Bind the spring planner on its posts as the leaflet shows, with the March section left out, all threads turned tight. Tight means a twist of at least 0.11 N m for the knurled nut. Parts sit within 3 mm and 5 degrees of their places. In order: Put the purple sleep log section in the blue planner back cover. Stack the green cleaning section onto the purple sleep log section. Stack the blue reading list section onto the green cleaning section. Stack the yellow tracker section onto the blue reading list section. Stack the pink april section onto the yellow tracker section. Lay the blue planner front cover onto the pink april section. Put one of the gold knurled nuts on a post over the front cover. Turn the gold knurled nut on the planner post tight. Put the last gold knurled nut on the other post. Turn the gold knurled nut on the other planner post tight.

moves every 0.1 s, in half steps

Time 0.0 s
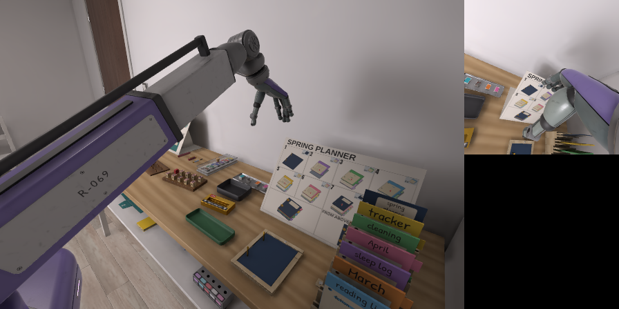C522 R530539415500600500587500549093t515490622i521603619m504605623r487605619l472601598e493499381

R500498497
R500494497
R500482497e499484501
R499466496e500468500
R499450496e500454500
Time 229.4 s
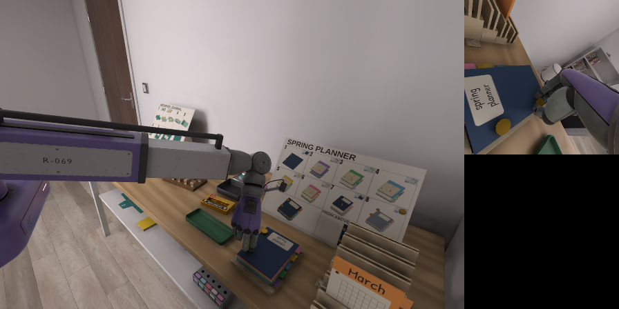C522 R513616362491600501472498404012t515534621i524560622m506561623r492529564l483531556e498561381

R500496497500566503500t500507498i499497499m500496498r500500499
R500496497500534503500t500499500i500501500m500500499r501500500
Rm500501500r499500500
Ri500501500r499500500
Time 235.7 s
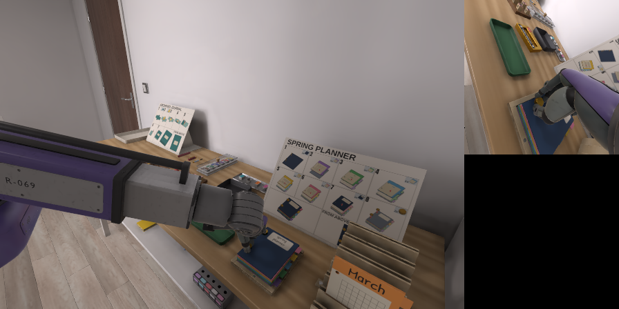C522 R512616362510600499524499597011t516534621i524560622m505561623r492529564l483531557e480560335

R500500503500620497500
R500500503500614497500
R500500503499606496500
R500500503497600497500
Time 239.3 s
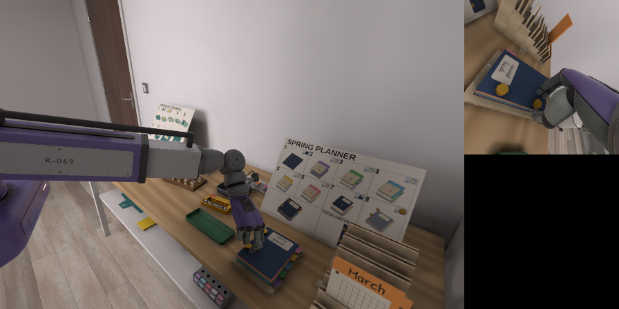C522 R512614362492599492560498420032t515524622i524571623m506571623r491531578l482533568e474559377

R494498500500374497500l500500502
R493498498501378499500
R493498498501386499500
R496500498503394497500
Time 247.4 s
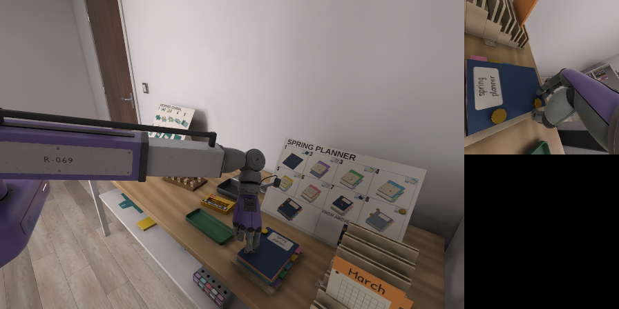C522 R513614362489599497511498401031t514524622i524570623m507571623r492529574l482531566e491559382

R497498503499374499500t501500500r499501503l500501502
R494498503500374497500l500501502
R494500503501374499500r500501502l500501502
R494498500501374499500r500501502l500501502
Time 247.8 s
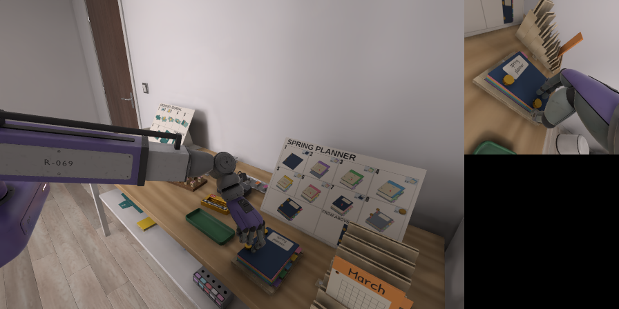C522 R512615363494599490580499440032t515524622i523571623m507571623r491531577l482532568e470558375

R494498500501376499500l500500502
R493498498501384499500
R494500497501392499500
R496498496503398497500l500500501
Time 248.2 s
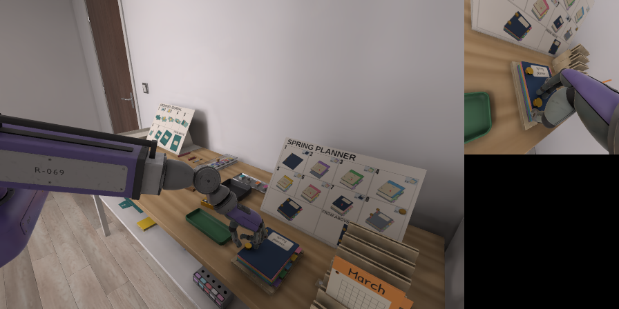C522 R511615363502599488599499510032t515524622i523571623m507571623r491531578l482532569e460558358

R499498496503402497500
R499498496504400499500l500500501
R499498496503394500500l500500501
R499496496503388500500
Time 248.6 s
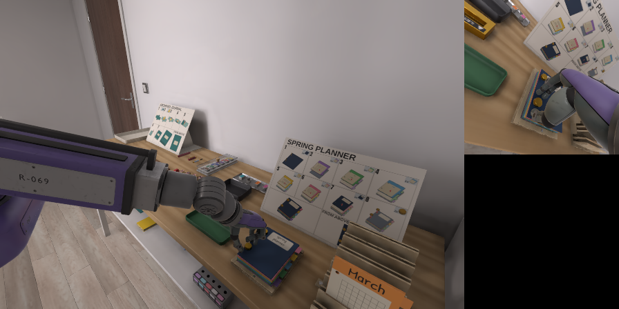C522 R511615362508599492572500569032t515524622i523571623m507571623r491531578l482532570e464558344

R500496497504382499500
R502498496504378502500
R502498496504374502500
R503498494503374503500
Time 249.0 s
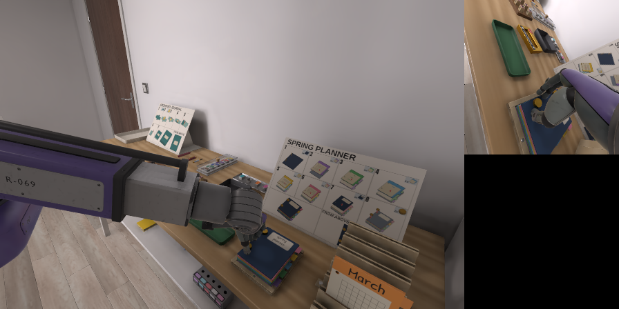C522 R511614362512599501501499600032t515524622i523571623m507571623r491531578l482532570e482559334

R502498496503374503500
R503498494500376503500
R503498497500374503500
R504500499500380503500t500503500m500498500
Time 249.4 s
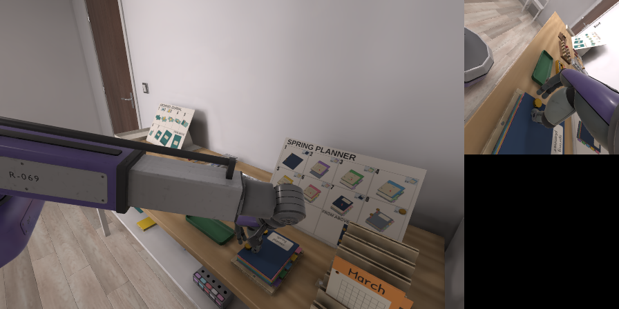C522 R512614361507599509428499570032t515524622i523571623m507571623r491531578l482532570e504559338

R504506499498394504500i500501500m500499500r500500499
R501510499498420504500t501507498i500498500m500497499r500499497l501500499
R500508500500454503500t500501500i501500500m500498500r500500499l500500501
Rt500503500i500497500m500495500
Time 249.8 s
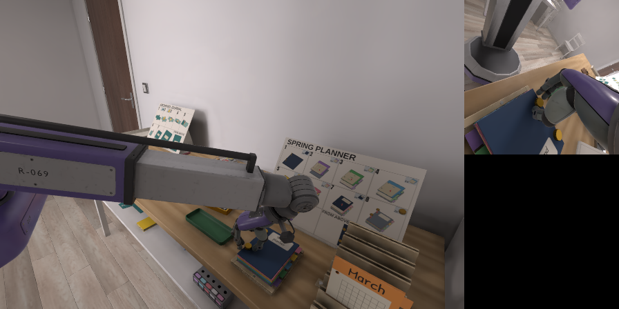C522 R512616361501599511405498531025t515529621i524570623m507568622r491531578l482532570e514561348

Ri500497500
Rt500502501m500496500
Rt500503500i500497500m500495500
Rt500504500i500497500
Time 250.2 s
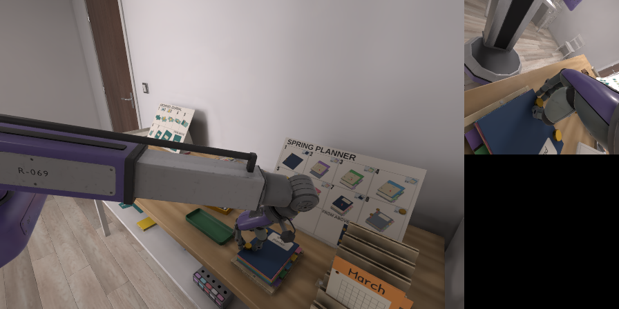C522 R512616361501599511405498531019t515531622i524566623m507564623r491531578l481532571e514561349

Rt500504500i500497500m500501500
Rt500504500i500496500m500501500
Rt500499500
Ri500496500
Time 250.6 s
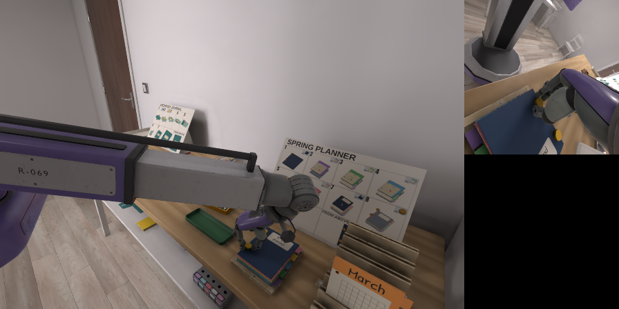C522 R512616361501599511405498531016t515532622i524562623m507565623r491531578l481532571e514561349

Ri500496500
Ri500495499
Rt500503499i500499500m500497499
Rt501510497i499497499m499494498r500499497l501500498
Rt502517494i498494498m499491496r500499496l502499496
Rt502518494i498491498r500499496
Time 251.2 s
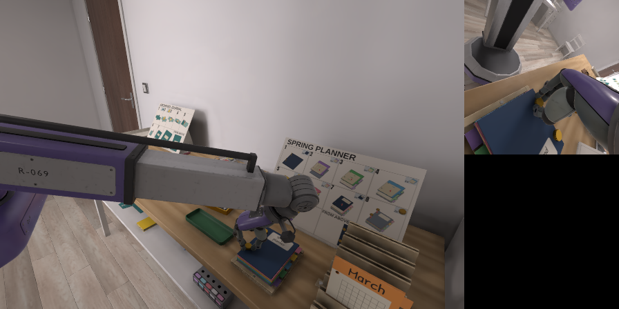C522 R512616361501599511405498531013t515533621i524560622m506563623r491531576l482532569e514561349

Rt502516494m500492497r500499496l502500496
Rr500499496l502500496
Rt501515494r500499496
Rr500499496l501499496
Rt501516494m500491497r500499496l500499496
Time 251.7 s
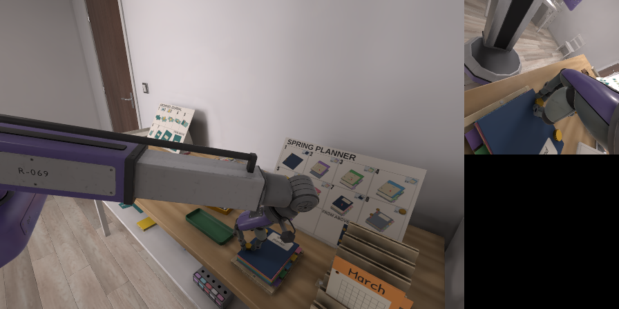C522 R512616361501599511405498531012t515534621i523559622m506562623r492529571l484531562e514561349

R499500499500518500500t502521491i498490497m499489495r500499496
R497500500500546500500i498489497r500499496l500500497
R497500500500580500500r500500496
R496500501500604500500r500500496l501501498
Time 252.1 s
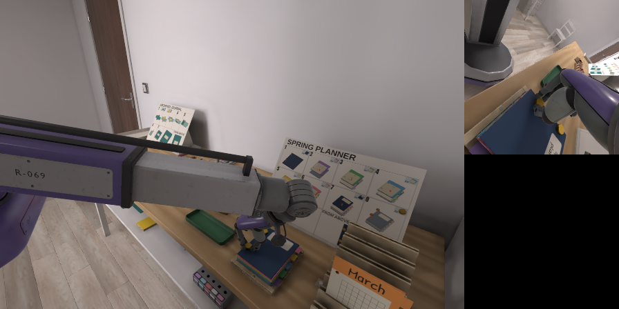C522 R512616361504599510416498554011t515534621i523559622m505562622r492528567l483530558e511561343

R497500503500618500500
R497500503501624499500
R497500503501626499500r500500497
R498500504500624497500
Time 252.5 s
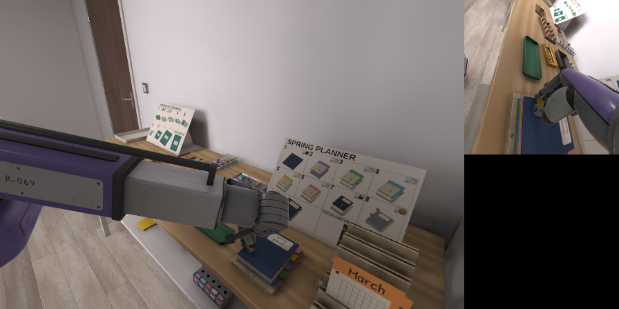C522 R511616362509600504479498598011t515534621i523559622m505562622r492528565l484531557e492560334

R500500503500626497500
R500500503500624497500
R501500501500622497500
R501500501500616497500
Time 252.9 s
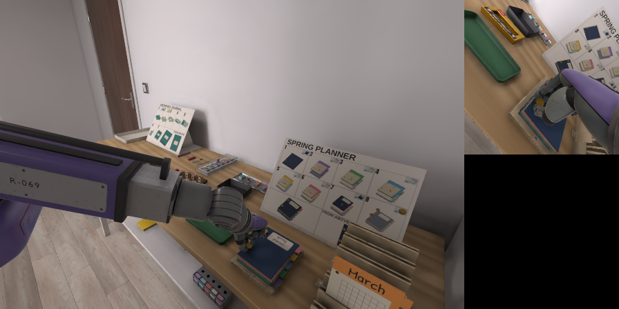C522 R511616362509600495557499582011t514534621i523559622m505562622r492528564l484531556e470559338

R503500500500608497500
R503500500499600499500
R503500500499596499500
R503500500499594499500
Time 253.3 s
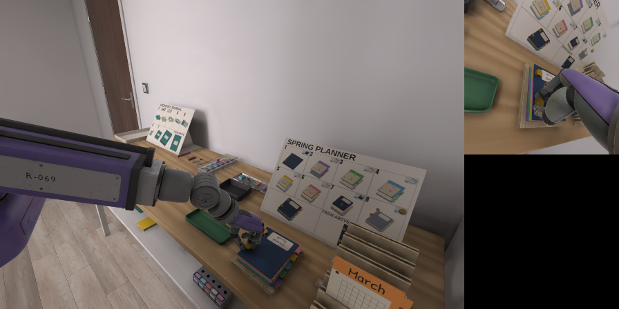C522 R511616362504600491593499536011t514535621i523559622m505562622r492528564l484531556e460559351

R504500499497598497500
R506500497497602497500
R506500497497612497500
R504498496499620499500
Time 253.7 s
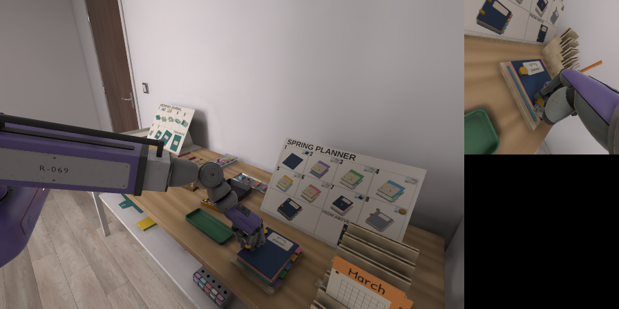C522 R512616363498599490594498465011t514534621i523558622m505562622r492528564l483531556e463560366

R504498496499626499500
R503498494500628500500
R502498493499626501500
R500498492499624501500t509521491i498493498l500500501
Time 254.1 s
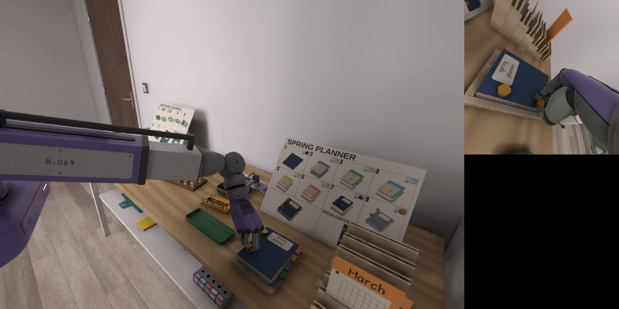C522 R513616362492600494538498408010t510534621i523556622m505562622r492528564l483531556e480561380

R499498493500626503500
R497496494500622503500
R497496494500604503500
R497496494501580501500t510514495i499495498m500492497r500500499
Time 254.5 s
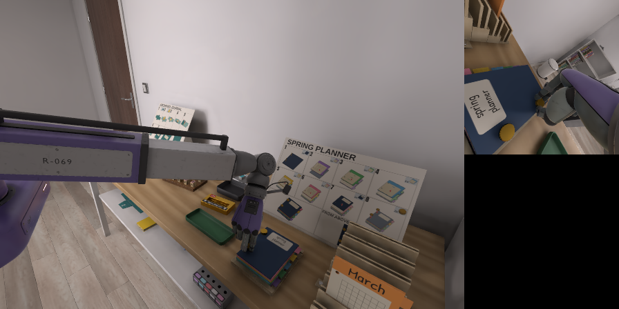C522 R513616362490600501464497407010t509534621i523556622m505562622r492528564l483531556e501561381

R497498497501546501500t501503499i500499500m500498499r500500499l501500500
Rt499500500i500501500m500501500r500500501l501500500
Rt499499500r499500500l501500500
Ri500502501m500501500r499500500l500500501
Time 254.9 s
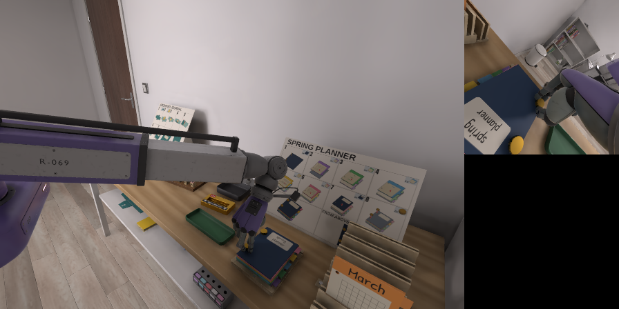C522 R513616362490599503446497416014t507532621i524558622m505564623r492528565l483531556e506561378

Rt501499500r500500499l499500500
Rt501497500i499504501m500504500
Rt504495500i500508501m500504500r500500503l500499504
R499498499t506496501i500510501m501503500r499502506l500501509
Ri500507500r499502509l500501510
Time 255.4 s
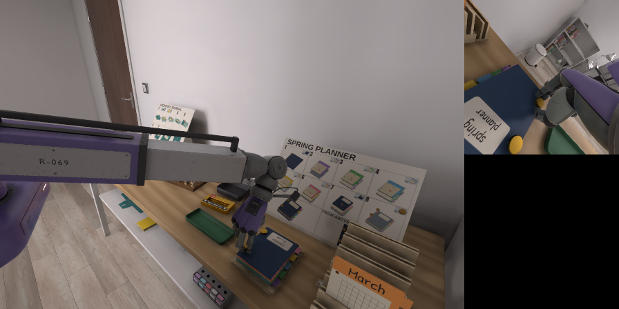C522 R512616362490599503446497416023t511528621i523565623m505568623r492529568l482530560e506561378

R500498497500492500500t505497501m501501500r500501505l500501508
R501494499500468500500t504495501i500503500m500504500r500501503l500501504
R501490501500438500500t504494501m500503500r500501503l500501502
R500490503500408500500l500501502
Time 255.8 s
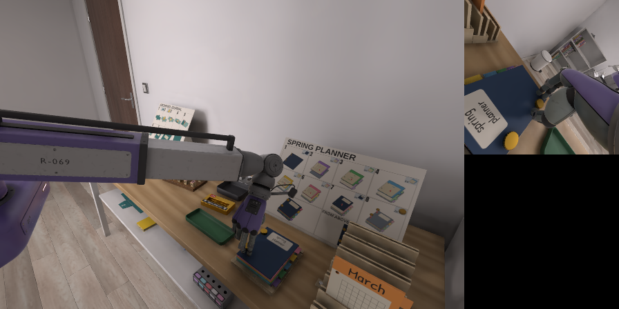C522 R513616362490599502457497410030t516525622i523570623m506570623r492530574l482531566e502561380

R498492504500388500500t499500500r500501503l500501502
R498496504500376500500l500501502
R496496504501374499500
R494498503501374499500l500500502
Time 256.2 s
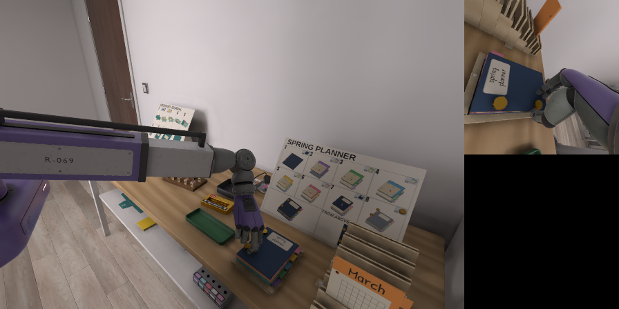C522 R513615362490599494536498407032t515524622i523571624m506571623r492532577l482533569e482559381

R494498503500374497500
R494500503500374497500
R493500501501376499500
R492498500501382499500
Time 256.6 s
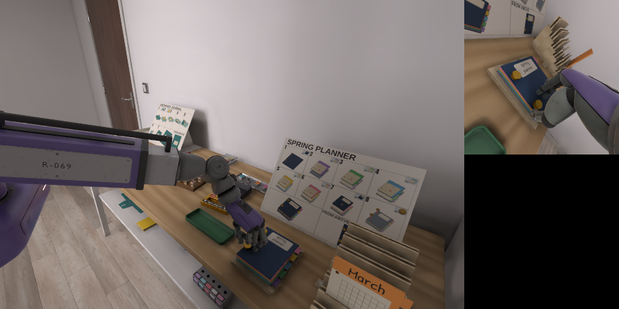C522 R512615363497599489593499463032t515524622i523571624m506571623r492532578l482532570e464558368

R493498498501390499500
R494498497503398497500
R496498496503402497500
R497498494504402499500
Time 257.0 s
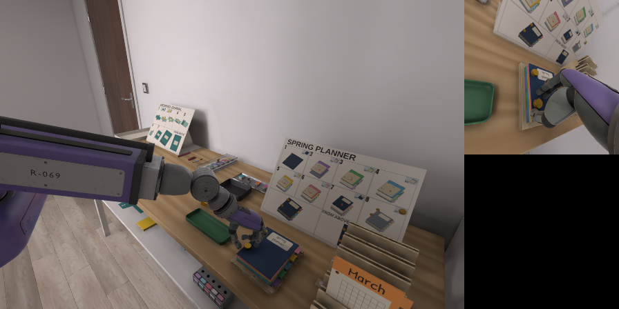C522 R511615363504599489595499530032t515524622i523571624m506571623r492532578l482532570e460558352

R499496496503396500500
R499496496503388500500
R500496494504382499500
R500498494504378499500
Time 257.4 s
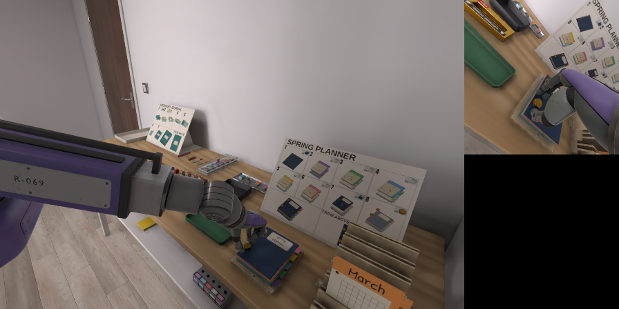C522 R511615362510599494554499584032t515524622i523571624m506571623r492532578l482532570e470558339

R502498493504374502500
R502498493503372503500
R502498493501372504500
R503498494500372503500
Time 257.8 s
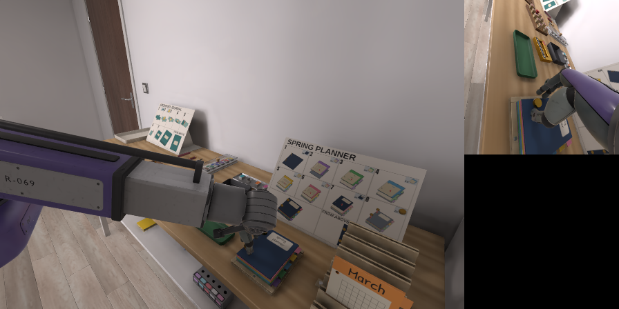C522 R511615362511599504475499597032t515524622i523571624m506571623r492532578l482532570e492559334

R503498494500374503500
R504498496500378503500t500502500i500497500m500498500
R506504497500394503500t500504499i500496499
R504510499500416503500t501509498i500491499m500496499r500499497l501500498
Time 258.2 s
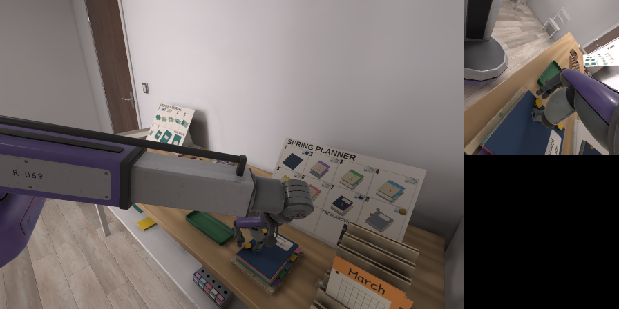C522 R511615361506599510419499558030t515525622i523570624m506570623r492532578l482532570e510560343

R503510500500448503500t500503500i500494499m500498500r499500500l501500501
R500504500t500503501i500495500m500495500
R499500499499494501500t499501501i500497500r500500501l500500502
Rt499502501i500497500m500496501
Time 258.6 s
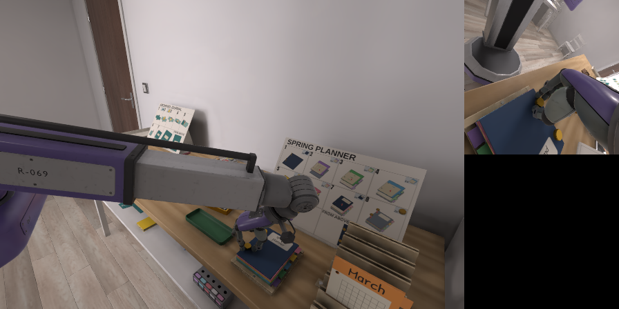C522 R512616361502599511405498531018t516531622i524562623m506566623r491532578l482532570e514561348

Rt499504500i500496499m500501500
Rt500505500i500496499m500501500
Rt500505500i500501500
Rt500505500i500504501
Rt500503500
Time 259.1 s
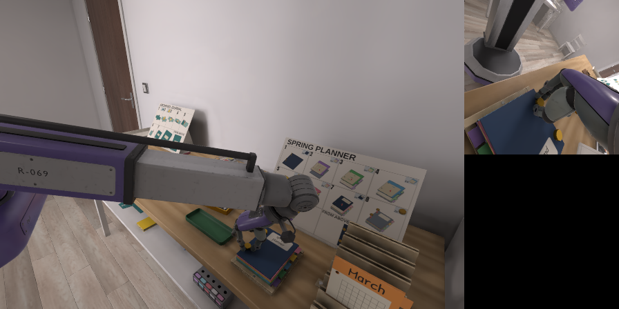C522 R512616361502599510405498530015t515534623i524562623m506567623r492531578l482532571e514561348

R499502501t501508497i499498500m500494498r500500498l501500499
Rt502517492i499492498m500490496r500499496l501499497
Rt503523489i498488497m500487495l502499496
Rr500499496l502499496
Rm499487495r500499496l502500496
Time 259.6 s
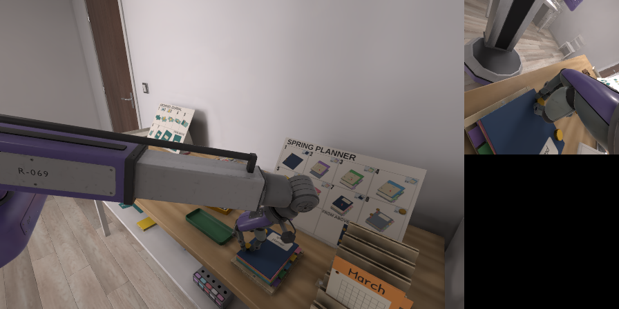C522 R512616361501599510405498530010t516537621i523559622m506565623r492530575l483531566e514561348

Rr500499496l502500496
Rr500499496l501499496
Ri499492498r500499496l501499496
R497500503500514500500
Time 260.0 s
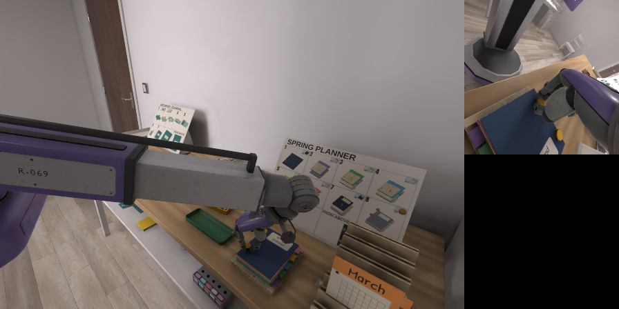C522 R512616361501599510405498530010t516537621i523559622m505565623r492529571l484530561e514561348

R496500504500538500500t501520491r500499496l500500498
R493500504500566500500
R493500504501592499500i498494498r500499496l500501499
R493500504501608499500
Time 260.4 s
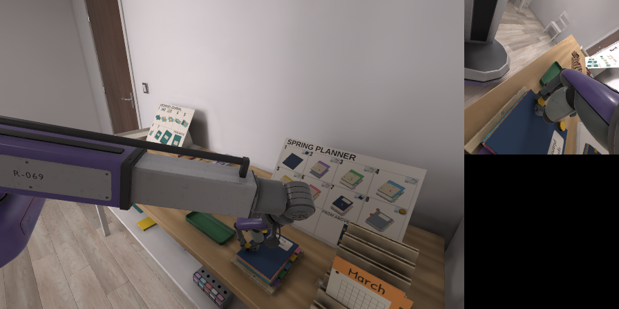C522 R511616361505600508422499562010t512536621i524557622m505565623r492528567l483530559e508561341

R494500505503614500500t507522490r500500497l500501499
R497500508503616500500
R500500508501616499500i500499499m500486494r500500497l500500499
R501500510501614499500
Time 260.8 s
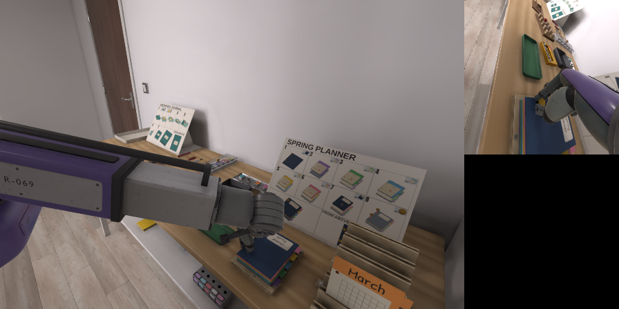C522 R510616361509600503483499599008t512537621i523555621m506565623r492528565l483531557e490560333

R502500509501616499500
R504500507502608496500
R505500506502592496500
R507498505500564497500t503520492m499485494r499501499
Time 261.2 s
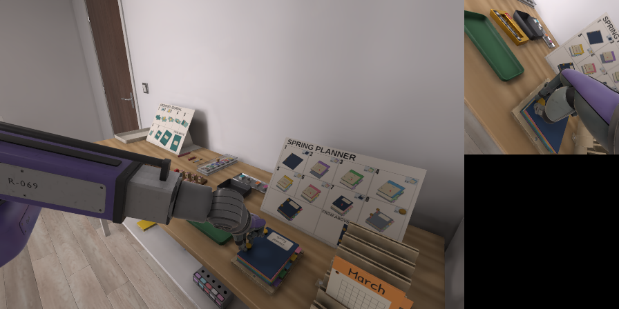C522 R510616362510599496549499587008t514537621i523555621m507566623r492528564l483531556e471560337

R507498502501534499500
hold
R506500500500504497500
hold
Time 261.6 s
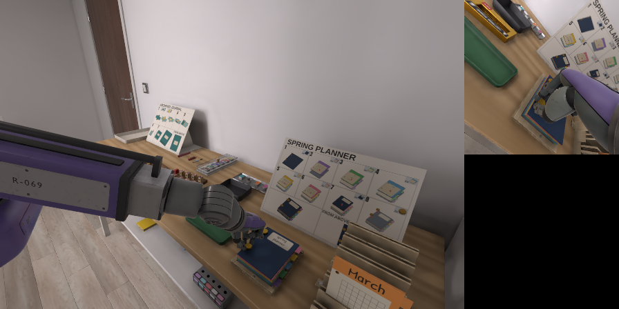C522 R510616362509599495560498580007t515537621i523553621m507566623r492529564l483531556e468559339

hold
Rt503516493i500501500m499488495r500500499
Rt501506498i500501500m500496499
Rt500499500m500501500r499500500
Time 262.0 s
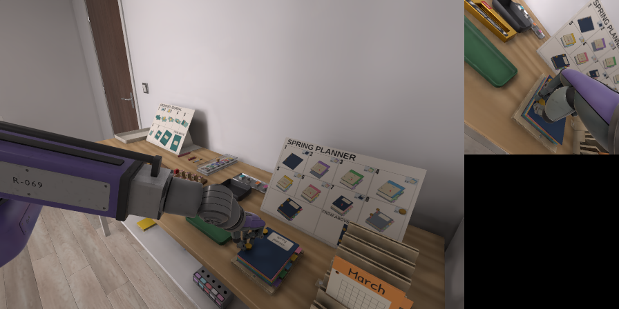C522 R510616362510599495561498579008t515537621i523554621m507566623r492529564l483531556e468559340

Rr499500500
Rm500501500r500501500
Rt500500499i500501501m500501500r500500499
Rt500498500i500503501m500503500
Rt500493500i500510502m500507500r500500503l500500503
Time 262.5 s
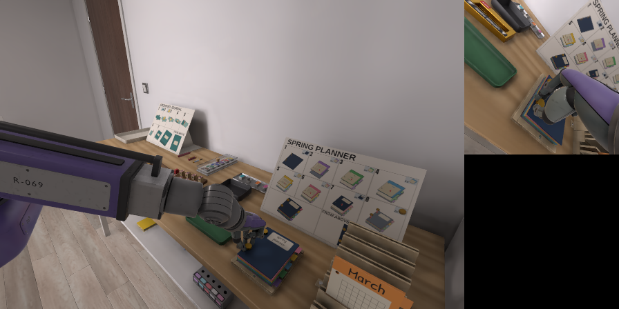C522 R511616363510599495561498579013t515534621i523556621m507568623r492529564l482531556e468559340

Rt500492500i501515502m500505500r500501506l500500505
Rt500491500i500514501l500501510
Rt500493501i500506500m499499500l500501506
Rt500494501i500500499m499498500r500501503
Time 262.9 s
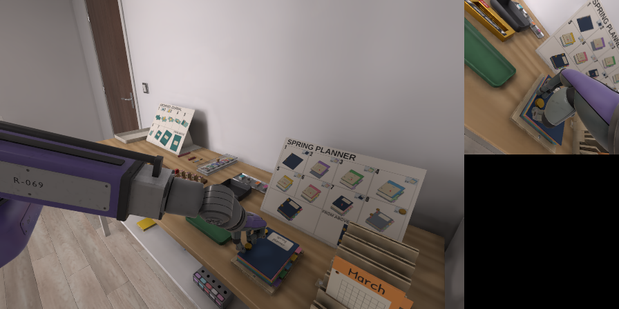C522 R511616362510599495561498579030t515527621i524571624m507572623r492530571l482531564e468559340

R499498499500496500500t500494501i500500499m499500500r500501503l501500505
R500494497500476500500t500493501
R499490496501450501500m500500499r499501503l500500504
R499490496501420501500t500499500r499501503
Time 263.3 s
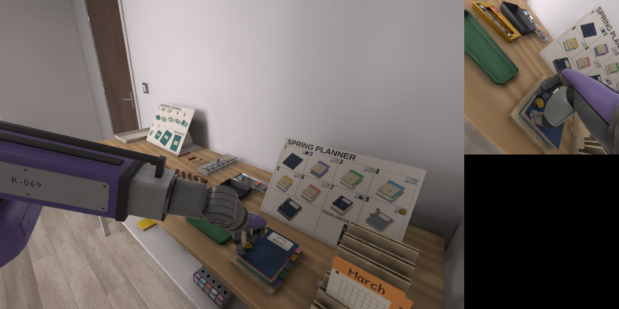C522 R511615362510599496549498587036t515520622i524571623m506572623r492531575l482531568e471559337

R499492496501400501500t500503500m500499500l500501502
R500496494501390501500t500504500r500500502
R502498496501386501500
R503498494501386501500l501501501
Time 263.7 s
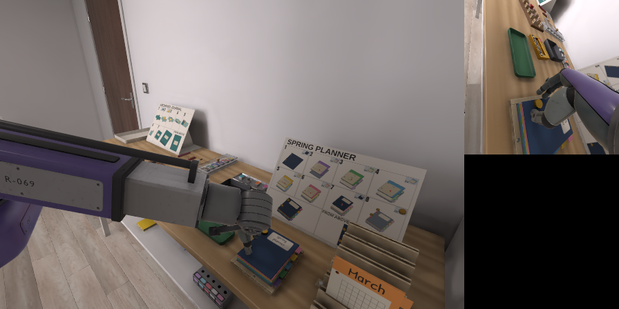C522 R511615362511599503484498599032t515523622i524571623m506571623r491531578l482531570e489559333

R503498494500386503500
R504498496500386503500
R504500499500390503500t500502500m500498500
R504506499499404501500t500501500i500502500m500499500
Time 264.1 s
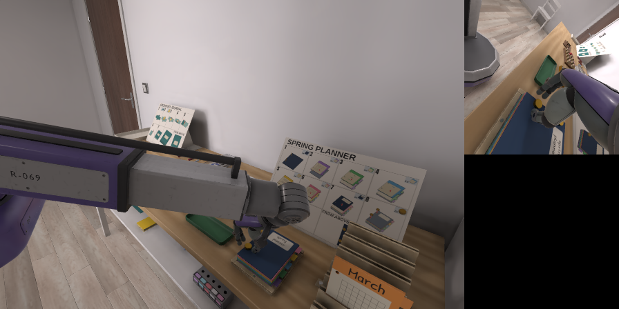C522 R511615361506599510422498563032t515524622i524571623m506571623r491531578l482532570e508560341

R501510499499422501500t501507498i500498500m500496499r500500498l500500499
R500508500499452501500t500501500i500501500m500499500r500500499l500500501
Ri500499500
Rt500506499i500498500m500497499r500499499l501500500
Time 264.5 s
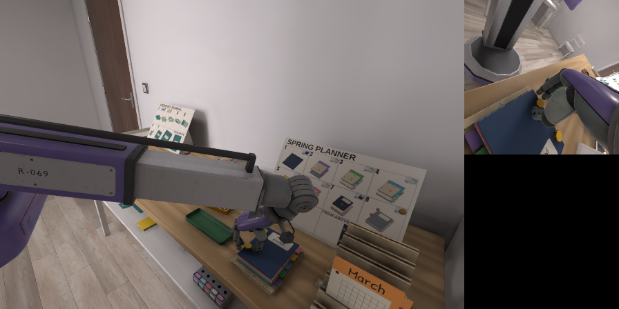C522 R512616361502599511405498531027t516528621i524571623m506569623r491531578l482532570e514561348

Rt501514496i499494499m500493498r500499496l501500497
Rt501517495i499492499m500491497l502499496
Rt499494501i500500501m500503501r500500501l500501502
Rt499493502i501504501m500504501
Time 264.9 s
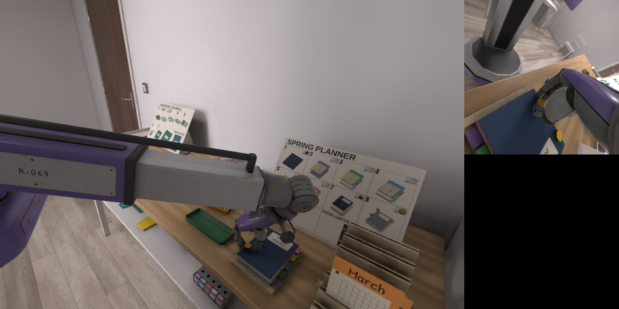C522 R512616361501599511405498531015t516534620i523565622m506564622r492531575l482531567e514561349

R499500501t499494502i501501501
R501500501500504500500i500495499
R501502501500528500500i500493500
R499502501500556500500i500493499
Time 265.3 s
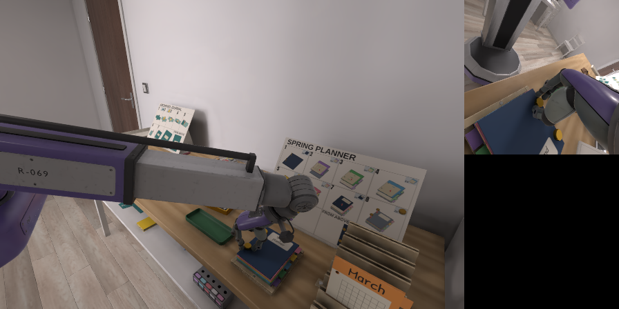C522 R512616362502599510407498536020t516531621i524563623m506568622r491531578l482532570e514561348

R496502501500590500500i500496500
R496502501500612500500t501502500i500499500m500499500r500500499
R496502501501626499500t503512497i499496499m500494499r500499497l501500498
R497502503501630499500t504520493i498492498m500490497r500499496l502499496
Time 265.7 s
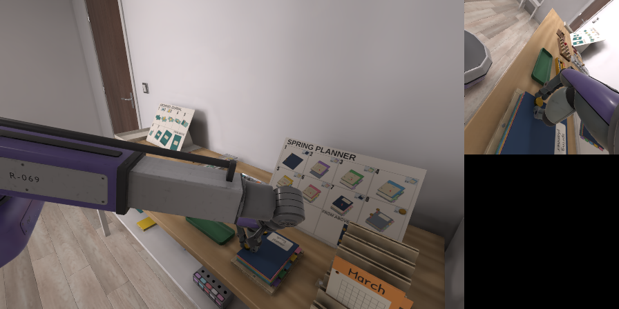C522 R512616362508600506448499585017t513532621i524562623m506566622r491531578l482532570e501561337

R497502503501628499500t504521492i498489497m500490496r500499496
R498500504503626497500t506520492i498488497m500492497r500499496l502499496
R500500506503610497500i498488497r500499496l501499496
R501498504503590497500t510520492r500499496l501499496
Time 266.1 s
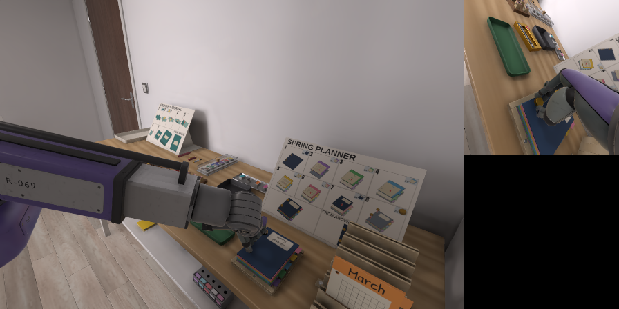C522 R512616362510599499524499597010t508535620i524558622m506561621r492530574l483531565e479560335

R501498501501554499500t512520492r500499496l501499496
R501498501500524497500t514521492r500499496l501500496
Rt515521491r500499496
Rr500499496l500500498
